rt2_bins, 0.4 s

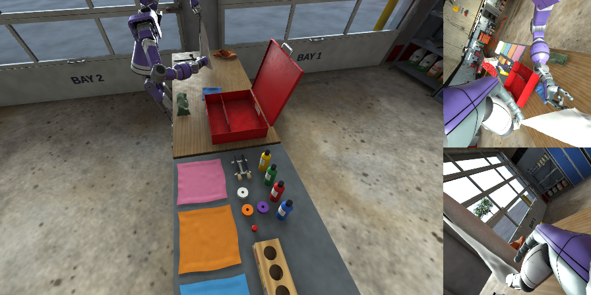R 377 -90 1038, -16 97 -20, 99 16 1, 13, tips 16 27 125, 15 67 125, 6 44 74, -10 40 66. L 408 -3 1306, 42 -8 -90, 20 98 0, 0, tips 10 -46 121, 20 -51 124, 6 -45 63, -10 -43 56. Base. Camera 277 -1669 1734, 10 64 -76, 98 -18 -2

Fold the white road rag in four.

0 125 145 124 128 128 128 219 128 128 128 128 128 128 128 128 128 128 128 128 128 128 128 128 128 128 255 128 128 128 128 128 128 128 128 128 128 128 128 128 128 128
